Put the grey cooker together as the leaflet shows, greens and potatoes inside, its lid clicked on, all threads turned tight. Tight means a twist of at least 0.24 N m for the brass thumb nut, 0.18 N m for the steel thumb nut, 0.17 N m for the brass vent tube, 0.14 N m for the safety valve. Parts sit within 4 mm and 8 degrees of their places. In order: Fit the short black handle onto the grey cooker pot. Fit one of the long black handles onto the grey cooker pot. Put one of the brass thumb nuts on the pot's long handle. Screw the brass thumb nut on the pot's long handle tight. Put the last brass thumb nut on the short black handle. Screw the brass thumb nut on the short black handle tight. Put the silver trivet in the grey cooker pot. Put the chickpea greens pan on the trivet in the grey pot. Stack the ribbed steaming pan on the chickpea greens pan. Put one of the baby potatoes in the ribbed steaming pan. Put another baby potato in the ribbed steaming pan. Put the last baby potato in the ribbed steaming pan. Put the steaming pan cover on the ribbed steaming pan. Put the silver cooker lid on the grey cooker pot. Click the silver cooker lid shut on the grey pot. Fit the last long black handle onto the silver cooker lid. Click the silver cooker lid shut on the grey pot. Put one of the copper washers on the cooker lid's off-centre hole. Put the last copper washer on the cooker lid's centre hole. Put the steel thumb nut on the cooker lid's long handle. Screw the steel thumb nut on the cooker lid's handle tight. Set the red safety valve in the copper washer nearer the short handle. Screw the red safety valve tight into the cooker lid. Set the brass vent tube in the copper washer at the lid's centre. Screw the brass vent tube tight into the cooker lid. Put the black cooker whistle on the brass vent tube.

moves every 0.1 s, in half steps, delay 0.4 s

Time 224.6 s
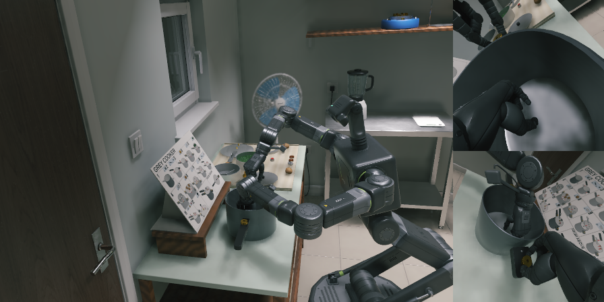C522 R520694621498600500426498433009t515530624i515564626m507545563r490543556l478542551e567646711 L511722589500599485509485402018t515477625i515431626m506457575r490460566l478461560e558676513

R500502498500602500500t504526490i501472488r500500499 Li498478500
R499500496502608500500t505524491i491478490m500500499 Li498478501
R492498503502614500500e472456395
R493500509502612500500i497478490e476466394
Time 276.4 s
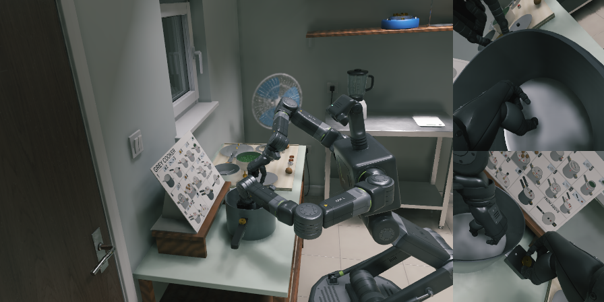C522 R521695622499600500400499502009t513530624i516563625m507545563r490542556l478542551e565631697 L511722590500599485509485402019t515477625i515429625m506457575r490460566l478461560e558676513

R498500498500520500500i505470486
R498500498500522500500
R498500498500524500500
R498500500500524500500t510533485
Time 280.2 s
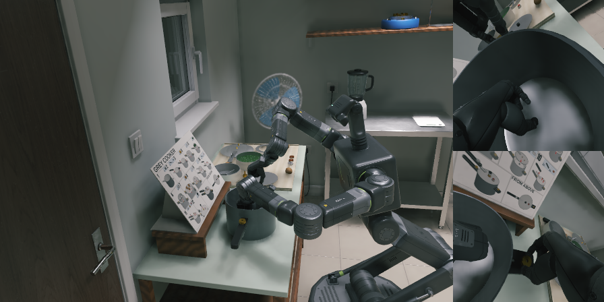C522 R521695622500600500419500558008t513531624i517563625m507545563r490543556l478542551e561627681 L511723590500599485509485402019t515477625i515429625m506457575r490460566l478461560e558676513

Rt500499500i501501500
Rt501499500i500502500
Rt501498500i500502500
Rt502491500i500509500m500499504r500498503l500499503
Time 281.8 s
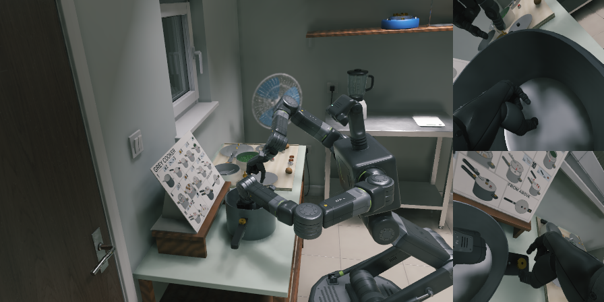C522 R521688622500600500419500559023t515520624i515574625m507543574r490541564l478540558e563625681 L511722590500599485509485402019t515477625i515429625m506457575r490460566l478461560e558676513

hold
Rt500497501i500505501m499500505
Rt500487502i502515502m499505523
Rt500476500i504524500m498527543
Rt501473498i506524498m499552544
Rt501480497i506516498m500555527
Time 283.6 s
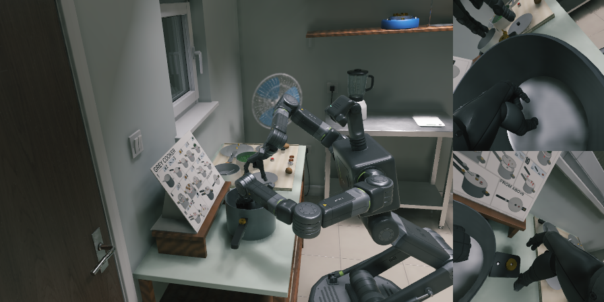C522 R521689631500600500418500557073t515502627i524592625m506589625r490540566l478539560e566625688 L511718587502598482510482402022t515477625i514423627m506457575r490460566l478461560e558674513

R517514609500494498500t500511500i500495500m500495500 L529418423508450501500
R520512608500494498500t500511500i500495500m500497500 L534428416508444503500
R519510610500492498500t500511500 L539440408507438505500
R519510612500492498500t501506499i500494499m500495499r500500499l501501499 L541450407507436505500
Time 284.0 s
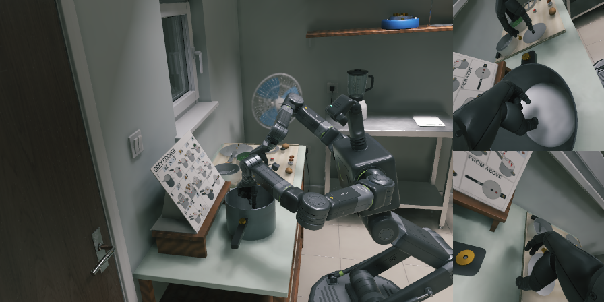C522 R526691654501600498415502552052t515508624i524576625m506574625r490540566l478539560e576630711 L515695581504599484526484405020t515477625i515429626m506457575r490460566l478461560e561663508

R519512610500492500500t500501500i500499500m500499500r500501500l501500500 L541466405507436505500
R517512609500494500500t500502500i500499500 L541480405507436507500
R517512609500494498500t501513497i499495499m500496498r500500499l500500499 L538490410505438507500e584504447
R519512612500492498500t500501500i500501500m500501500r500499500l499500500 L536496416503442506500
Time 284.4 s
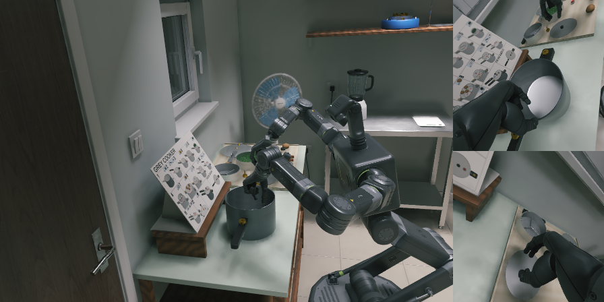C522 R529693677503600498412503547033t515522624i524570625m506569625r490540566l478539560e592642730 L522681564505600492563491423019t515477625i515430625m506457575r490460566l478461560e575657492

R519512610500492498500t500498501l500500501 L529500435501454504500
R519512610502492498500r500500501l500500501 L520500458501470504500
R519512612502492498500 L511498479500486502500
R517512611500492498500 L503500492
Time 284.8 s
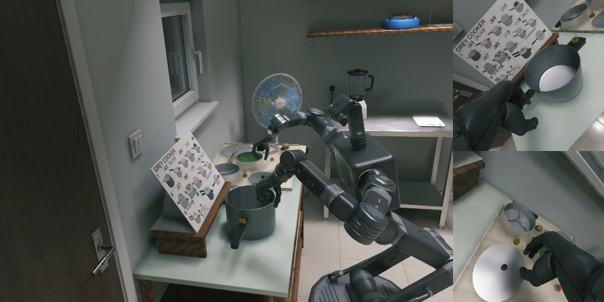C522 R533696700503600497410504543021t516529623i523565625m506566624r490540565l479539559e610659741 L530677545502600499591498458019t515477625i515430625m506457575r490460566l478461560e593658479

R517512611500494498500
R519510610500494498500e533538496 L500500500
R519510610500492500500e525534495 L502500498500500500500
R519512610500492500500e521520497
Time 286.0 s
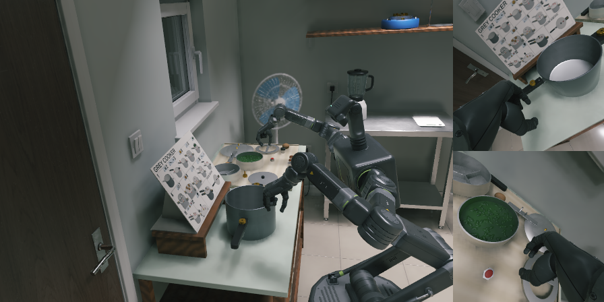C522 R544704769508600497404508527030t515524625i523569625m506569625r490540566l479539560e633682743 L533677538500600500597500476019t515477625i515430625m506457575r490460566l478461560e602660475

R507550537
R504540513
R502522500
hold
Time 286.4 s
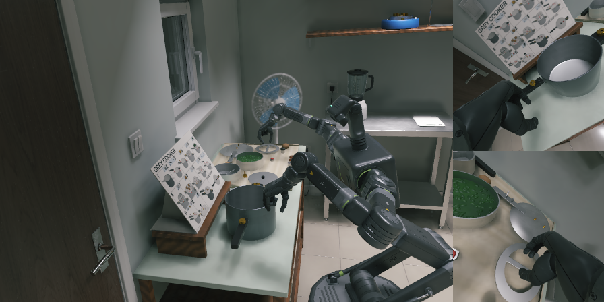C522 R547709789508600497403509522030t515524625i523569625m506569625r490540566l479539560e628677744 L533677538500600500597500476019t515477625i515430625m506457575r490460566l478461560e602660475

hold
hold
hold
hold
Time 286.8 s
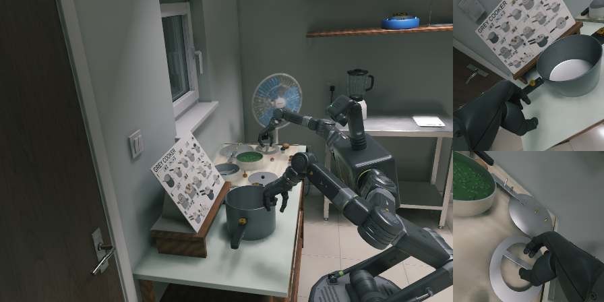C522 R548716793508600498403509522030t515524625i523569625m506569625r490540566l479539560e628677744 L533677538500600500597500476019t515477625i515430625m506457575r490460566l478461560e602660475

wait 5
R504494499 L501500496
hold
hold
hold
hold
R502502498
R504506501
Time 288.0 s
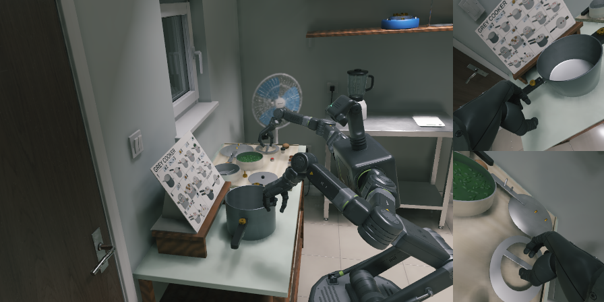C522 R548716793508600498403509523030t515524625i523569625m506569625r490540566l479539560e628677744 L533677538500600500597500475019t515477625i515430625m506457575r490460566l478461560e602660475

R506508501
R504508501
R502508498
R502508498
R502506498e500508498
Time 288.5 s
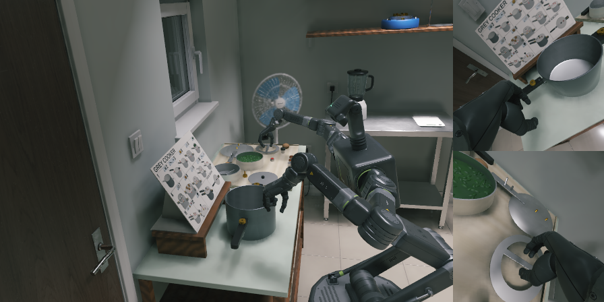C522 R548717793508600498403509523030t515524625i523569625m506569625r490540566l479539560e628677744 L533677538500600500597500476019t515477625i515430625m506457575r490460566l478461560e602660475

R502506498e498510500
R500506498
R500506498
hold
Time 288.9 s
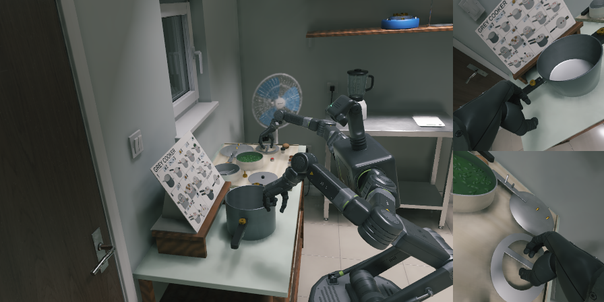C522 R549719793508600498403509523030t515524625i523569625m506569625r490540566l479539560e629678744 L533677538500600500597500476019t515477625i515430625m506457575r490460566l478461560e602660475

R502498498
Rt500505499i500499500m500499500
Rt500507499i500496500m500496500
hold
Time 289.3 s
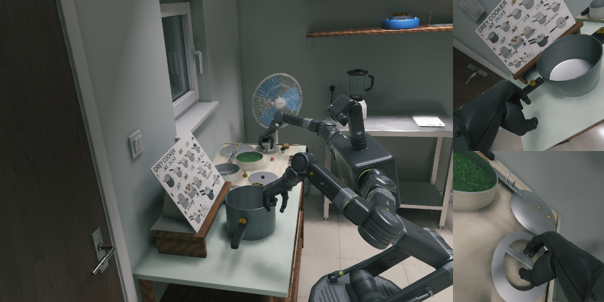C522 R548721793508600498403509523030t515524625i523569625m506569625r490540566l479539560e629679744 L533677538500600500597500476019t515477625i515430625m506457575r490460566l478461560e603660475

Rt500504500i500496500m500496500
Ri500496500m500496500
Rt500502500i500496500m500496500
Rt500503500i500496500m500496500
Ri500496500m500496500
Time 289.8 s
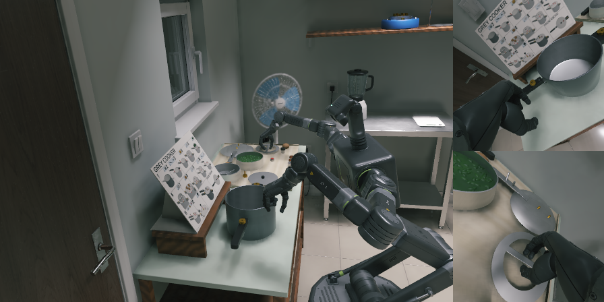C522 R549721793508600498403509523020t515530624i523566625m506565625r490540566l479539560e629679744 L533677538500600500597500476019t515477625i515430625m506457575r490460566l478461560e603660475

Rt500503500i500496500m500495500
Rt499500500i500499500m500499500
Rt500508498i499497499m500498499r500500499l500500499
Rt501516495i499494498m499494497r500500497l501500497
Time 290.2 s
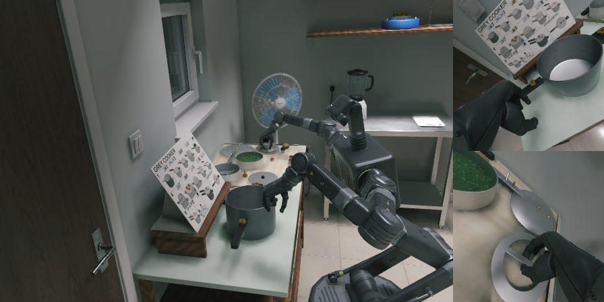C522 R549721793508600498403509523013t516533624i524561625m506561625r490540566l479539560e629679744 L533677538500600500597500476019t515477625i515430625m506457575r490460566l478461560e603660475

Rt502521492i499491496m499491495
Rr500500497l501501497
Rt502520492i498490496m500490495r500500497l501500497
Rt502519493r500500497l500500498
Rr500500497l500500498
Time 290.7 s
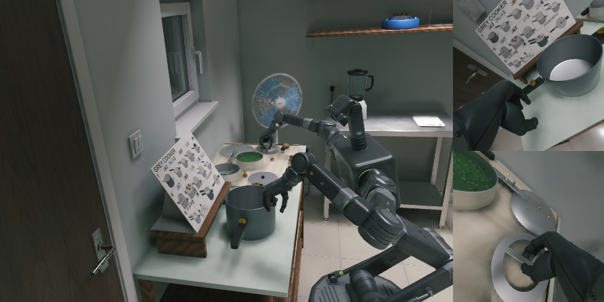C522 R549721793508600498403509523010t515535624i524559625m506559625r490540564l479539558e629679744 L533677538500600500597500476019t515477625i515430625m506457575r490460566l478461560e602660475

Rr500500497l500500498
R500488498 L505498491500496500500
R501470496m499490496r500501498l500501498 L511498477500490500500
R500450484 L520498456500482500500
R500436456 L529500433500472500500
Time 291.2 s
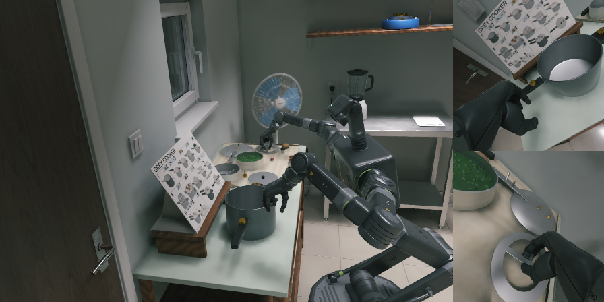C522 R549721793508600498403509523009t515535624i523559625m507559625r490540560l479539555e629679744 L533677538500600500597500475019t515477625i515430625m506457575r490460566l478461560e603660475

R498434427r499501499l500501499 L535500418500466500500
R497446403 L538498412500464500500
R499460391 L535498422500468500500
R498468385r500501499l500501499e521524495 L526498443500476500500
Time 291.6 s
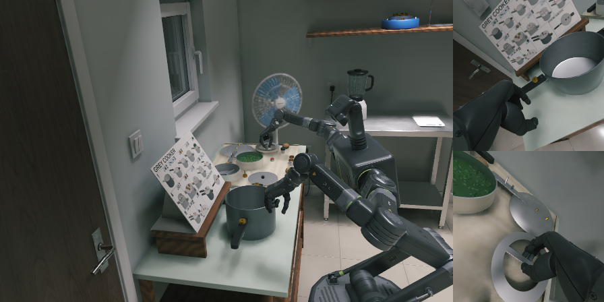C522 R548716792508600498403508523009t515535624i523559625m506559625r491540558l479540552e629679744 L535677534500600500598500482019t515477625i515430625m506457575r490460566l478461560e606661473

R496468384e508516497 L515500466500486500500
R495468386e502508498 L506500485
R495468386e500498500
R496468384e490490503
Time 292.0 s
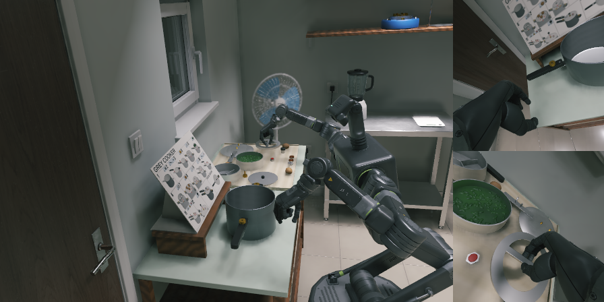C522 R548706775508600499403508523009t515535624i523559625m506559625r490541557l478541551e635682743 L542677517500600500600500506019t515477625i515430625m506457575r490460566l478461560e618665470

R496468384e483484504
R496468384e475478505
R495464386e469470506
R496468384e461464505
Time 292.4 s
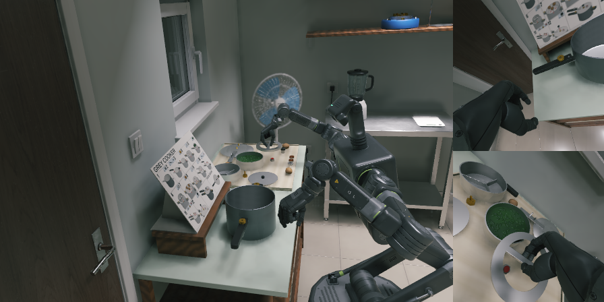C522 R547699751508600499403508523009t515535624i523559625m506559625r490542556l478542551e636685743 L544677513499600500599501512019t515477625i515430625m506457575r490460566l478461560e621666469

R493468386e453456504
R493468386
R491472386
R489474386
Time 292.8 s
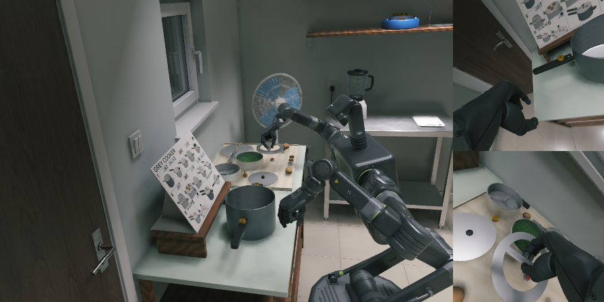C522 R547693728508600499403508523009t515535624i523559625m506559625r490542556l478542551e632681744 L544677513500600500599500512019t515477625i515430625m506457575r490460566l478461560e621666469

R485478385
R481480386
R479482388
R477486388e416416452 L500498500
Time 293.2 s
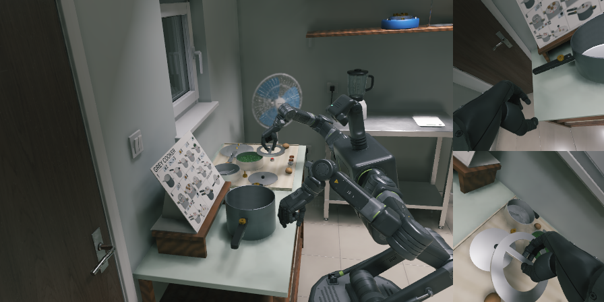C522 R545687704508600499403508523009t515535624i523559625m506559625r490542556l478542551e621670744 L544677513500600500599500512019t515477625i515430625m506457575r490460566l478461560e621666469

R475488388
R473490389
R469494389498500500500
R466496390e419444416
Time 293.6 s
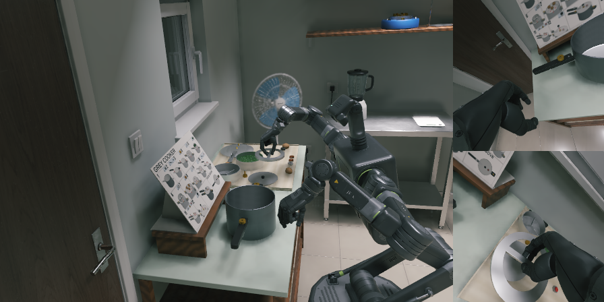C522 R542683681508600499403508523009t515535624i523559625m506559625r490542556l478542551e605654739 L544677513500600500599500512019t515477625i515430625m506457575r490460566l478461560e621666469

R466498390e426448409
R466498390
R464498390
R464496392
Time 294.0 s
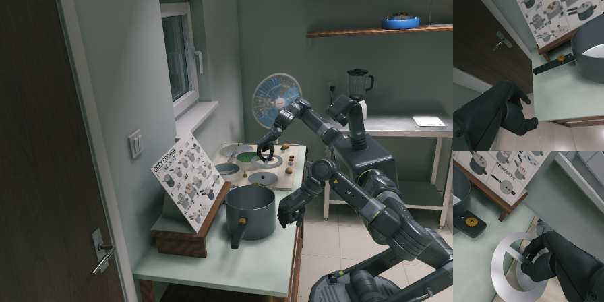C522 R536682657509600498403509523009t515535624i523559625m506559625r490542556l478542551e587639725 L544677513500600500599500512019t515477625i515430625m506457575r490460566l478461560e621666469

R466496392e450478394
R466496392
R466498392
R466498392
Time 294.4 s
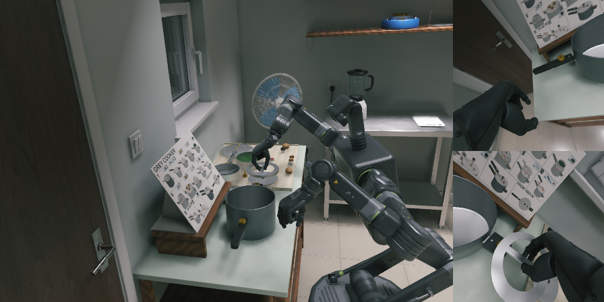C522 R528682634509600498403509523009t515535624i523559625m506559625r490542556l478542551e571630705 L544678512500600500599500512019t515477625i515430625m506457575r490460566l478461560e621666469

R466498394e473504387
R467498399e483504391
R471498413
R480496439
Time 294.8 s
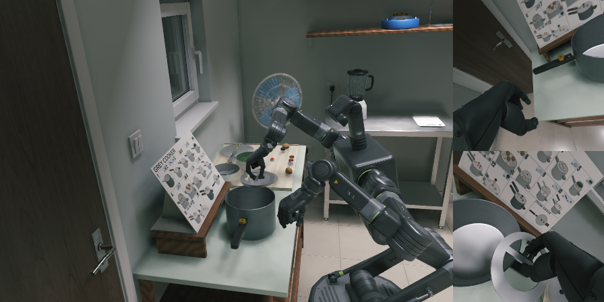C522 R521682611509600498403509523009t515535624i523559625m506559625r490542556l478542551e562627683 L544678512500600500599500512019t515477625i515430625m506457575r490460566l478461560e621666469

R489496464
R496496487
hold
hold
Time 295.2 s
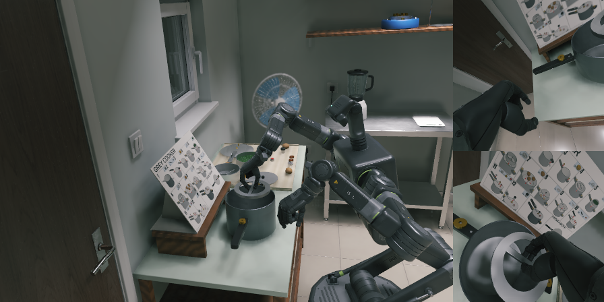C522 R514682590509600498403509523009t515535624i523559625m506559625r490542556l478542551e558629662 L544678512500600500599500512019t515477625i515430625m506457575r490460566l478461560e621666469

hold
hold
hold
hold
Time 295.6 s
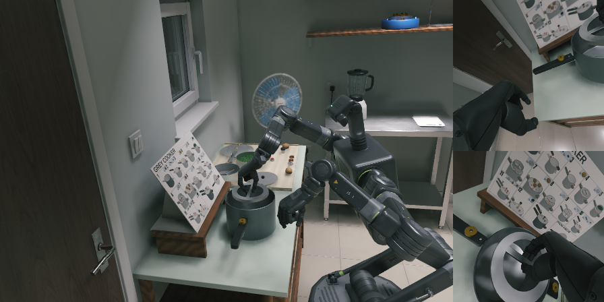C522 R512682585509600498403509523009t515535624i523559625m506559625r490542556l478542551e557630656 L544678513500600500599500512019t515477625i515430625m506457575r490460566l478461560e621666469

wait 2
R502498502
hold
R501498504 L503496505
R501498506
hold
L501496504
hold
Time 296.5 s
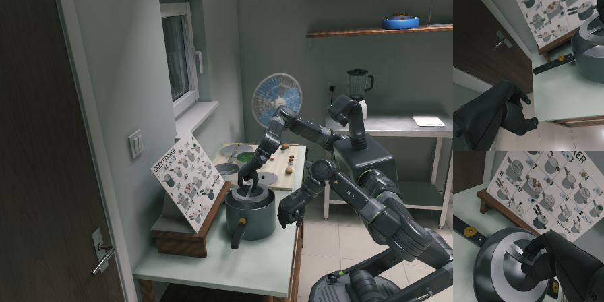C522 R512682585509600498403509523009t515535624i523559625m506559625r490542556l478542551e557630656 L544678512500600500599500512019t515477625i515430625m506457575r490460566l478461560e621666469

Rt501519493i499490497m499489495r500501500
R502502502
R500516502502500498500
R498532502
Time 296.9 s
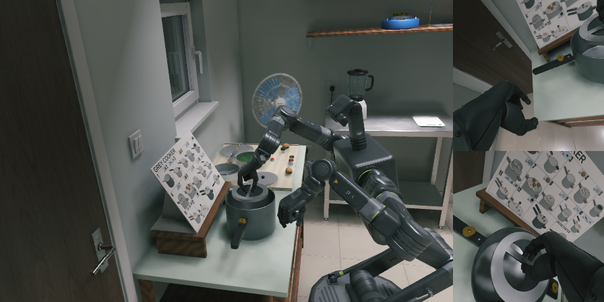C522 R512682585509600498403509523009t515535624i523559625m506559625r490542556l478542551e557630657 L544677513500600500599500512019t515477625i515430625m506457575r490460566l478461560e621666469

R498550502500500498500
R502562502e487524494
R502570502e487526494
R502570502e487528494
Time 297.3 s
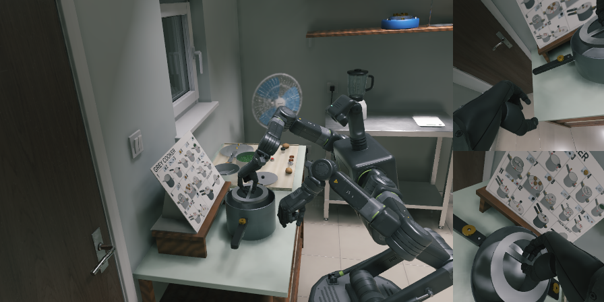C522 R512684585509600499403509523009t515535624i524559625m505559625r490543556l478542551e557631657 L544677513500600500599500512019t515477625i515430625m506457575r490460566l478461560e621666470

R504570503
R504570503
R502568502
R502564502
